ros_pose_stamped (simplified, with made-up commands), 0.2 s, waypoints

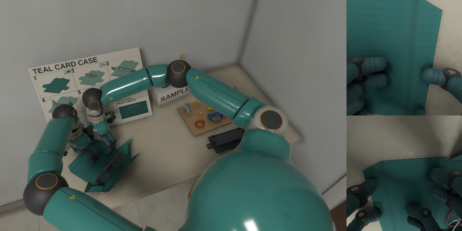R 593 31 17, -4 14 -99, -99 -11 2, 66, tips 0 -43 141, 12 40 142, -12 40 141. L 604 96 4, -10 0 -100, 99 11 -10, 40, tips 0 30 129, 12 -28 131, -12 -28 131. Base. Camera 53 318 852, 37 -54 -76, -80 -60 3
right_pose: {position: {x: 0.5930, y: 0.0308, z: 0.0170}, orientation: {x: -0.743, y: 0.665, z: 0.063, w: 0.040}}
right_gripper: {position: 0.0664}
right_thumb: {thumb_x: 0.0000, thumb_y: -0.0432, thumb_z: 0.1407}
right_index: {index_x: 0.0115, index_y: 0.0401, index_z: 0.1423}
right_middle: {middle_x: -0.0115, middle_y: 0.0404, middle_z: 0.1414}
left_pose: {position: {x: 0.6043, y: 0.0965, z: 0.0041}, orientation: {x: -0.666, y: -0.744, z: 0.033, w: 0.034}}
left_gripper: {position: 0.0404}
left_thumb: {thumb_x: 0.0000, thumb_y: 0.0295, thumb_z: 0.1292}
left_index: {index_x: 0.0115, index_y: -0.0281, index_z: 0.1307}
left_middle: {middle_x: -0.0115, middle_y: -0.0278, middle_z: 0.1310}
base: {forward: 0.0000, left: 0.0000, turn_left: 0.000}

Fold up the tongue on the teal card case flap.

right_pose: {position: {x: 0.5929, y: 0.0308, z: 0.0301}, orientation: {x: -0.743, y: 0.666, z: 0.063, w: 0.040}}
right_gripper: {position: 0.0863}
right_thumb: {thumb_x: 0.0000, thumb_y: -0.0531, thumb_z: 0.1457}
right_index: {index_x: 0.0115, index_y: 0.0521, index_z: 0.1465}
right_middle: {middle_x: -0.0115, middle_y: 0.0518, middle_z: 0.1464}
left_pose: {position: {x: 0.6058, y: 0.0965, z: 0.0045}, orientation: {x: -0.666, y: -0.744, z: 0.034, w: 0.036}}
left_gripper: {position: 0.0426}
left_thumb: {thumb_x: 0.0000, thumb_y: 0.0314, thumb_z: 0.1304}
left_index: {index_x: 0.0115, index_y: -0.0280, index_z: 0.1308}
left_middle: {middle_x: -0.0115, middle_y: -0.0275, middle_z: 0.1311}
